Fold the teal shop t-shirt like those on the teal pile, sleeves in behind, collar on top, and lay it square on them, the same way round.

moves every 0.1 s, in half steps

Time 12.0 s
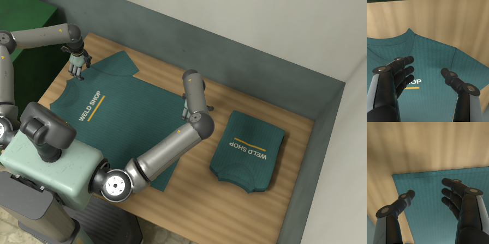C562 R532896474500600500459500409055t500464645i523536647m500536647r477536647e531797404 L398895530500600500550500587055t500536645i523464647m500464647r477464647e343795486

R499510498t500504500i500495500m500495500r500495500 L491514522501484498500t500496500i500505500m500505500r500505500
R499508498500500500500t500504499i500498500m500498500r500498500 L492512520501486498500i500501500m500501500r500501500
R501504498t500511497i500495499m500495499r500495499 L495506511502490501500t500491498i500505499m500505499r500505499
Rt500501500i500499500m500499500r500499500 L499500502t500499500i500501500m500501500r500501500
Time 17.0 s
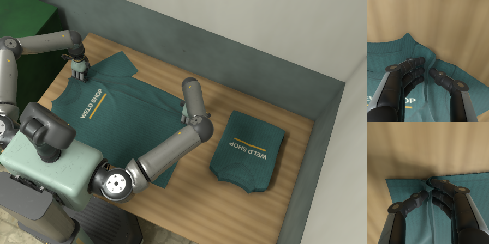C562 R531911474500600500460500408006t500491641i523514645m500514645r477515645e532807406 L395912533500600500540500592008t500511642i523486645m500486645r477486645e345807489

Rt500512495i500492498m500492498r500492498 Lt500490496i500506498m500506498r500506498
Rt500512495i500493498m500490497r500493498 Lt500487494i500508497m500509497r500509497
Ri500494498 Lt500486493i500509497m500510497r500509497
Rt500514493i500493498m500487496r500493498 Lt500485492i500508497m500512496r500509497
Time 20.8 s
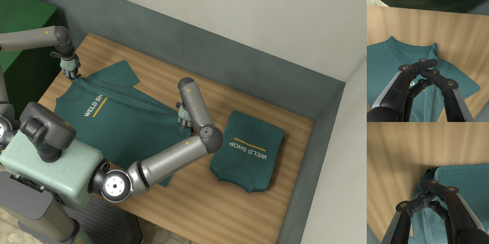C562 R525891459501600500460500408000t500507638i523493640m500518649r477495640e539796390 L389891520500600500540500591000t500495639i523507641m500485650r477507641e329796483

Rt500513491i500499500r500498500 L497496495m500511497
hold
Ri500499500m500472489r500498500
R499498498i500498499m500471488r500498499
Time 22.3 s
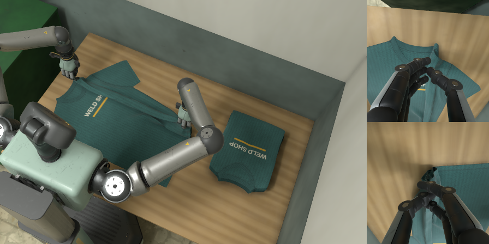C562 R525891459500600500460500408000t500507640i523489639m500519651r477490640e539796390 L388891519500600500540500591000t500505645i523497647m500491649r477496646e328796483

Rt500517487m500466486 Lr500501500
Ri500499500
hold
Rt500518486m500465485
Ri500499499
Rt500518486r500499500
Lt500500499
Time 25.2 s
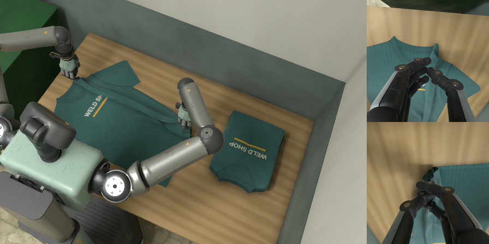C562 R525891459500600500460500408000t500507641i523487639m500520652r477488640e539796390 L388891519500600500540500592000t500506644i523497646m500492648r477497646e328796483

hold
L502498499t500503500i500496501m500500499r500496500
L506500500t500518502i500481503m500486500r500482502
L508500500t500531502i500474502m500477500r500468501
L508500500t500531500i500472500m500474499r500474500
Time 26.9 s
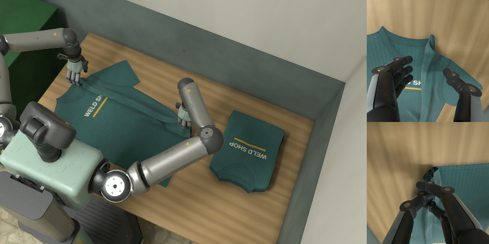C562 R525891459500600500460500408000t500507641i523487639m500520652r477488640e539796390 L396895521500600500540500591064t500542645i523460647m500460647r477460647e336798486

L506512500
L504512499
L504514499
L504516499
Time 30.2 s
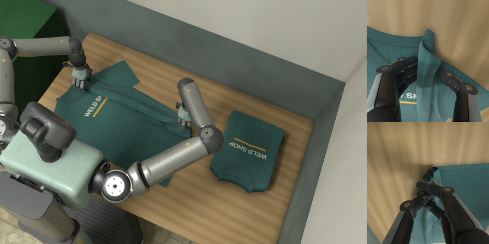C562 R525891459500600500460500408000t500508641i523487639m500520652r477488640e539796390 L398911521500600500540500591043t500529644i523469647m500469647r477469646e340807488

Lt500498500r500502500
Lt500500501r500501501
Li500503500m500503500r500503501
Lt500498500i500501500m500501500r500501500
Lt500499500m500501500r500501500
Lt500498500i500503500m500504500r500504500
Lt500497500i500502500m500502500r500502500
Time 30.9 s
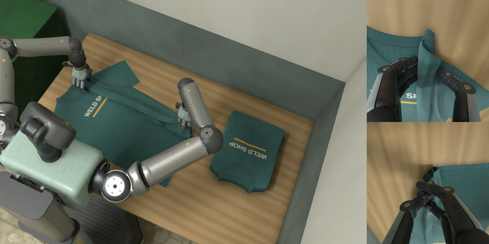C562 R525891459500600500460500408000t500507641i523487639m500519652r477488640e539796390 L398911521500600500540500591039t500528645i523472646m500471647r477471647e340807488

Lt500492498i500504499m500504499r500505499
Lt500499500i500502500m500502500r500502500
Lt500497500m500502500r500503500
Lt500495499i500503500m500504500r500504500
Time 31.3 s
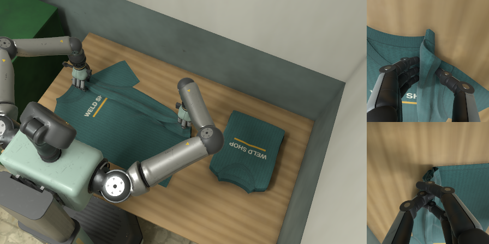C562 R525891459500600500460500408000t500507641i523487639m500520652r477488640e539796390 L398911521500600500540500591031t500524644i523475646m500475646r477475647e340807488

Lt500492498i500504499m500505499r500505499
Lt500490497i500506499m500506499r500506499
Lt500491498i500506499m500505499r500505499
Lt500492498i500505499m500505499r500505499
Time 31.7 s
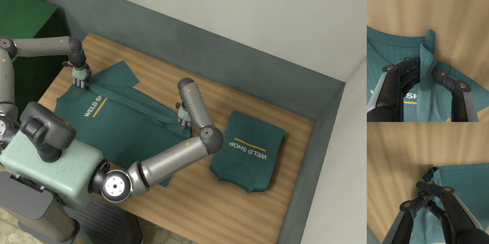C562 R525891459500600500460500408000t500508641i523487639m500520652r477488640e539796390 L398911521500600500540500591017t500515642i523480645m500481645r477481646e340807488

Lt500494498i500505499m500505499r500505499
Lt500495498i500505499m500505499r500505499
Lt500496499i500504500
Lt500496500i500503500m500503500r500503500
Li500503500r500503500
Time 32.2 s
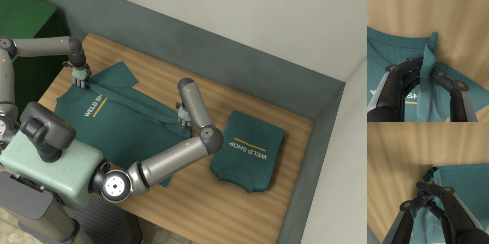C562 R525891459500600500460500408000t500507641i523487639m500519652r477488640e539796390 L398911521500600500540500591006t500510641i523486645m500486645r477486645e340807488

Lt500496499m500503500
Lt500495498i500504499m500504499r500504499
Lm500504499
Lm500504499
Lr500503499
hold
Lt500495498
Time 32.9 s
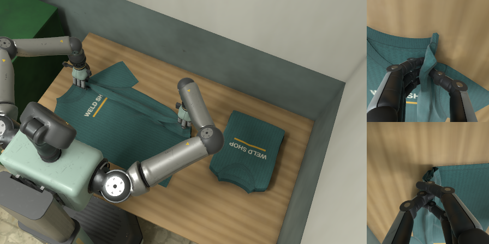C562 R525891459500600500460500408000t500507641i523487639m500519652r477488640e539796390 L398911521500600500540500591004t500509641i523488645m500487645r477488645e340807488

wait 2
L499492498i500503499
L497482497m500504499
L495476494r500503499
L495474494
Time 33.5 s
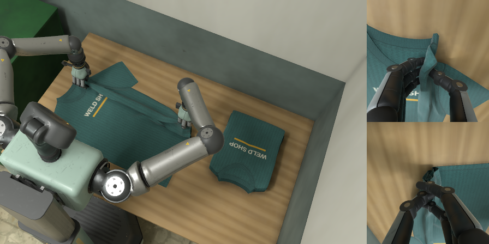C562 R525891459500600500460500408000t500507641i523487639m500520652r477488640e539796390 L398908521500600500540500591004t500509642i523488645m500487645r477488645e339805488

L496472493
L496468493e495482496
L493466489e497476495
L491466487e495480494
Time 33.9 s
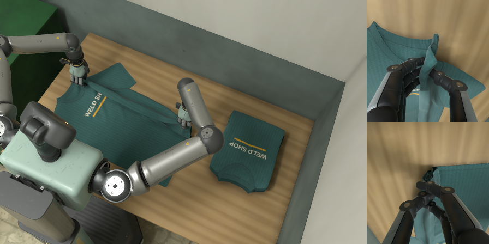C562 R525891459500600500460500408000t500508641i523487639m500520652r477488640e539796390 L397901519500600500540500591004t500509642i523488645m500487645r477488645e337801486

L489466486
R499496498 L490466484
R496492493 L489466482
R493488488 L489464482
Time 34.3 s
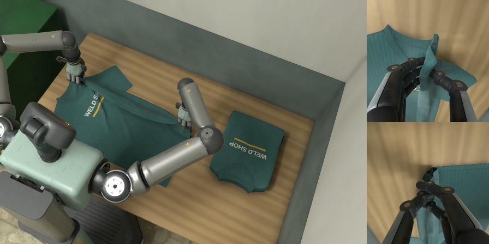C562 R525890458500600500460500408000t500507641i523487639m500519652r477488640e539796389 L395894516500600500540500591004t500509642i523488645m500487645r477488645e333797485

R493482483 L489466480
R491478481 L488468478
R490476478e500480487 L488470478e490476491
R490476478e495472488 L490470478i500502500e493468489
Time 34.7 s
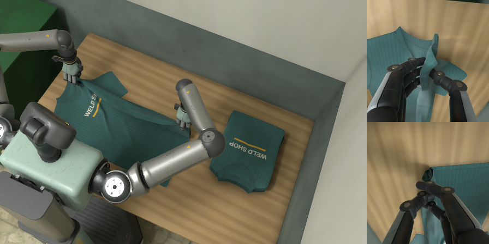C562 R523886455501600500460500408000t500507641i523487639m500520652r477488640e540793386 L393887512500600500540500592004t500508641i523489645m500487645r477489645e329793482

R490476478e498476487 L490472478e493474489
R490476476 L490476478t500495498
R490476478 L491478481
R491478481 L491482481i500502499r500503499
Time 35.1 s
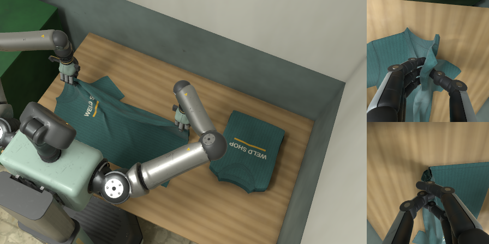C562 R522881450501600500460500408000t500507641i523487639m500520652r477488640e541789381 L391882508500600500540500591004t500508642i523489645m500487645r477489645e326789480

R491482483 L491484483m500505499
R492484485 L494486486
L497490491t500494498r500502500
R499496498499500502500
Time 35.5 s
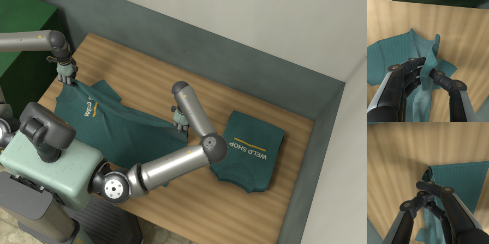C562 R520878447501600500460500408000t500507641i523487639m500519652r477488640e541788379 L390879505500600500540500592004t500509642i523489645m500487646r477490645e324788479

Li500502500
Li500503500r500503499
Lm500506498
Lt500493497
Li500503499r500503499
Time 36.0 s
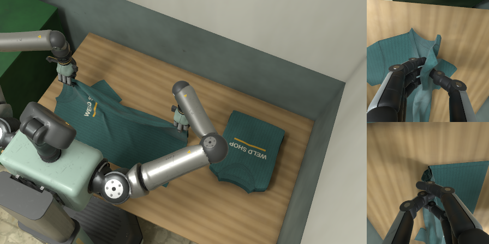C562 R520878447500600500460500408000t500508641i523487639m500520652r477488640e541788379 L390880505500600500540500592004t500508642i523490646m500487646r477490645e324788479

hold
hold
hold
hold
hold
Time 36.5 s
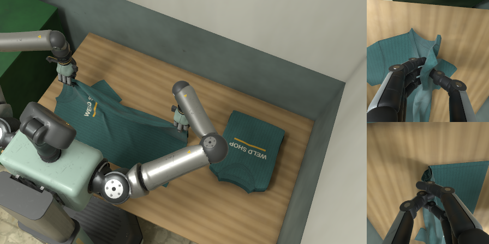C562 R520878447500600500460500408000t500507641i523487639m500519652r477488640e541788379 L390880505500600500540500592004t500508642i523490646m500487646r477490645e324788479

R497492491 L496492493e501490496
R494484486e496482493 L492484485e497482491
R491478481e493472489 L491478481e493476488
R488474478e494478486 L490476478e491480487
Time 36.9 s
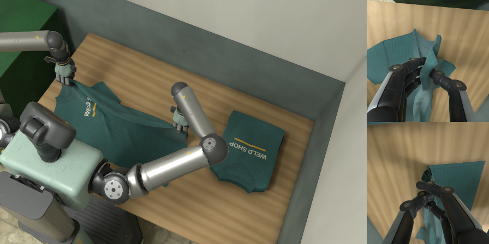C562 R519875444500600500460500408000t500508641i523487639m500520652r477488640e540785377 L389876502500600500540500592004t500508642i523490646m500487646r477490645e323785477

R489474476 L488474478r500503499
R489472476 L487472475
R487468475e495480482 L487468473e486480485
R487468473e492470479 L485468473e489470480
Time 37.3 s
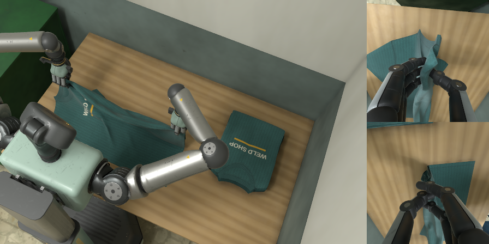C562 R517869439500600500460500408000t500507641i523487639m500520652r477488640e540782372 L386870497500600500540500591004t500508642i523490646m500487646r477490645e319782473

R486466471e492476477 L484466470e487474479
R485466468e497484476 L485466468e484484483
R486466469e493480475 L484466470e484488483
R486466471e489474474 L485466473e485480479
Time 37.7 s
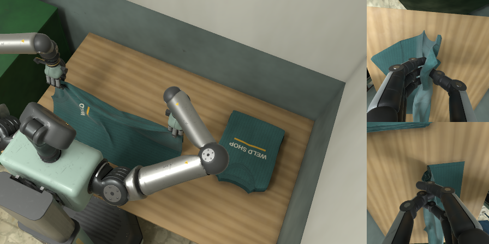C562 R514862433500600500460500408000t500507641i523487639m500519652r477488640e539777365 L383863491500600500540500591004t500508642i523490646m500487646r477490645e315777469

R486466471e490480476 L485466473e489474476
R486466471e496488478 L486466471e488478478
R487468473e498492480 L488468471e487486481
R489470476e497492482 L487472475
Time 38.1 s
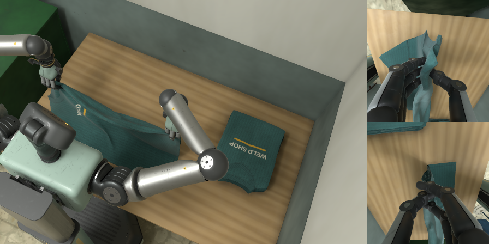C562 R511856428500600500460500408000t500508641i523487639m500520652r477488640e538774359 L381857485500600500540499591004t500508642i523490646m500487646r477490645e311773463

R490474478e497492482 L488474478
R489476480 L489476480
R491478481 L491478483
R493482483 L491482483
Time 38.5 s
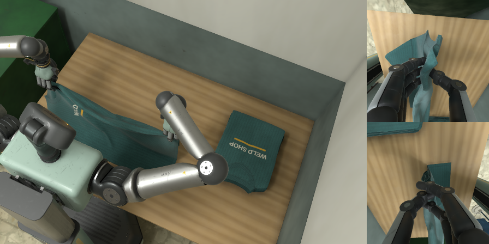C562 R509850423500600500460500408000t500507641i523487639m500519652r477488640e537773355 L378851481500600500540500592004t500508642i523490646m500487646r477490645e308772460

R495490490 L495490490
hold
hold
hold
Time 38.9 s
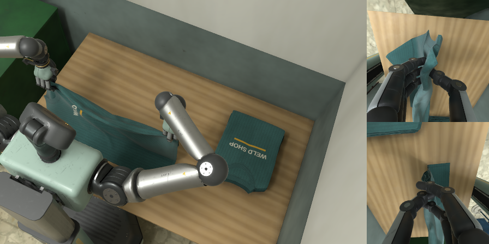C562 R509849422500600500460500408000t500507641i523487639m500520652r477488640e537773355 L378851480500600500540500592004t500508642i523490646m500487646r477490645e307772459

L499498498
hold
hold
hold
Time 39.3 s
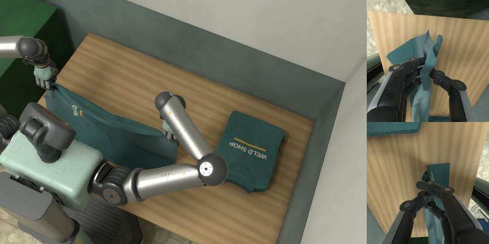C562 R509849422500600500460500408000t500508641i523487639m500520652r477488640e537773355 L378851480500600500540500592004t500508642i523490646m500487646r477490645e307772459

hold
hold
hold
hold
hold
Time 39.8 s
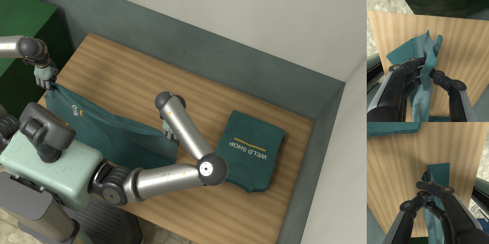C562 R509849422500600500460500408000t500507641i523487639m500519652r477488640e537773355 L378851480500600500540500592004t500508642i523490646m500487646r477490645e307772459

hold
hold
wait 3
R501506502 L501506502
R504512507 L504514507
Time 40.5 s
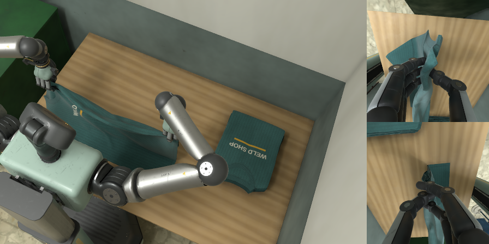C562 R509850423500600500460500408000t500508641i523487639m500520652r477488640e537773355 L378851480500600500540500592004t500508642i523490646m500487646r477490645e307772460

R507516512 L504518514
R507518517 L506518516
R509520519 L506520516
R511518520 L507520519
